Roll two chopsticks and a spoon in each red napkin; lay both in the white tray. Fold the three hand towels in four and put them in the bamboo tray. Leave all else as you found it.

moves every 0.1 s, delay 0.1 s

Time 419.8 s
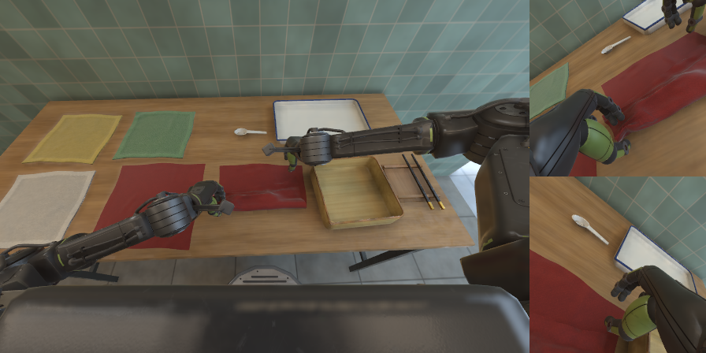C557 R525630345493600500498500600032t515524624i524570625m506570625r490540566l479539559e599555304 L470632311514599501502500400031t515476624i523430625m506431625r490460566l479461559e392600260 E500557

R501501499 L503495519500499502500
R501501500 L504497527500500502500
R501501500501500500500 L504498532500500503500
R501502500 L504499534
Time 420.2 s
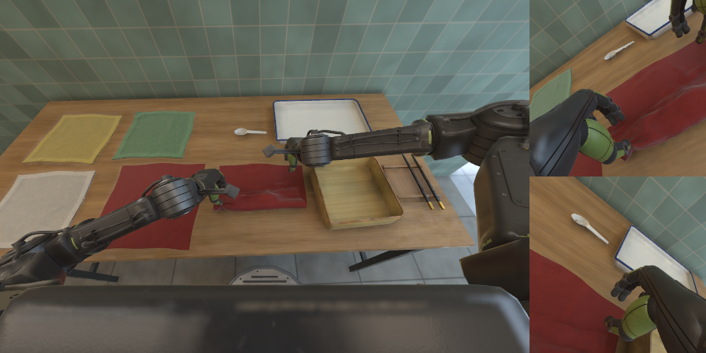C557 R526631345493600500498499600032t515524624i524570625m506570625r490540566l479539559e599556304 L471629320511599500503500400031t515476624i523430625m506431625r490460566l479461559e396601267 E500557

R500502499501500500500 L504500533501500502500
R500502499 L503501531501500502500
R500504499501500500500 L502505527501500501500e508498513
R500506499 L501508523502500501500e506498509
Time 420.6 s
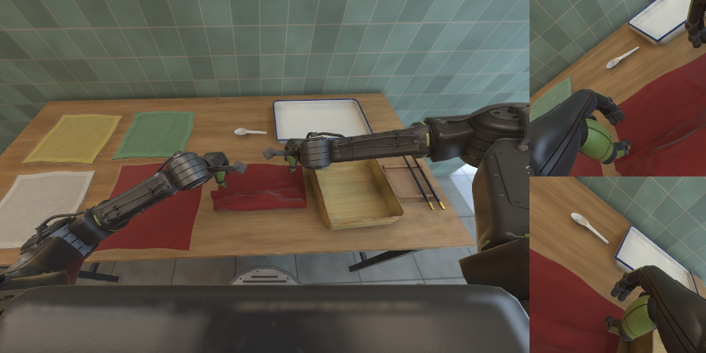C557 R526632345493600502497498600032t515524624i524570625m506570625r490540566l479539559e599557304 L472629334508600500503500400031t515476624i523430625m506431625r490460566l479461559e402601275 E500557

R500507499 L501511520502500501500
R500506499 L501511517502500501500
R500503499501500501500 L500507510
hold
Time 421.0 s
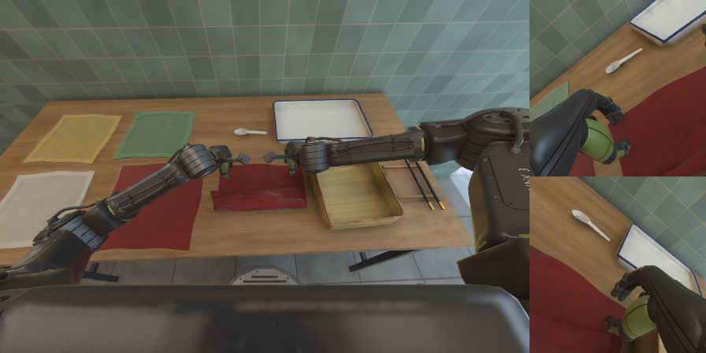C557 R526636345493600502498497600032t515524624i524570625m506570625r490540566l479539559e599559304 L473634345506600502503502400031t515476624i523430625m506431625r490460566l479461559e405602278 E500557

hold
hold
hold
hold
